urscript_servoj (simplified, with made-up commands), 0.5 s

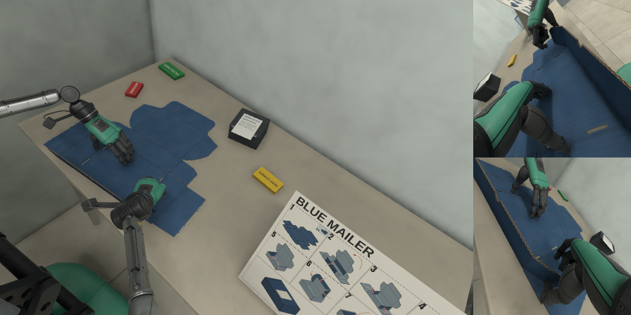R joints 22 59 -56 117 21 -38 36, 408 -147 33, 12 6 -99, 85 50 13, 27, tips 17 17 106, 16 76 107, 6 44 74, -10 40 66, -21 39 60. L joints 31 22 -34 76 68 -72 -66, 477 81 14, 1 -4 -100, -10 99 -4, 96, tips 15 14 122, 21 -106 124, 5 -106 125, -13 -107 122, -28 -104 102. Torso joints 319. Base. Camera 136 -512 775, 59 25 -76, 52 -84 13
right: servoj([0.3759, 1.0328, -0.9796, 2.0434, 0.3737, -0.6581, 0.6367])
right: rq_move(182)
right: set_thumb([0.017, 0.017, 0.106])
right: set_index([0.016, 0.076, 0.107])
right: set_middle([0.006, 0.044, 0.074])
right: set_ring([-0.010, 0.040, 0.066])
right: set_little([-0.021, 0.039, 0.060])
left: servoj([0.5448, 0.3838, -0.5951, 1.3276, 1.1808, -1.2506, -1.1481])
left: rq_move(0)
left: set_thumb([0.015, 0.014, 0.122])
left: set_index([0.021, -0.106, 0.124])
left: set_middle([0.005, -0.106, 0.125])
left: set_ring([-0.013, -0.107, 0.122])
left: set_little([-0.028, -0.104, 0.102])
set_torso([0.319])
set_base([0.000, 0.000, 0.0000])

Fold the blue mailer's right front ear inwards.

right: servoj([0.7381, 0.9762, -1.2435, 1.8399, 1.0651, -0.5171, -0.1059])
right: set_thumb([0.016, 0.017, 0.106])
right: set_middle([0.006, 0.043, 0.073])
right: set_ring([-0.010, 0.040, 0.067])
left: servoj([0.5515, 0.3691, -0.6096, 1.2849, 1.1648, -1.2431, -1.1550])
left: rq_move(16)
left: set_thumb([0.015, 0.007, 0.124])
left: set_middle([0.002, -0.107, 0.126])
set_base([0.000, 0.000, -0.0001])
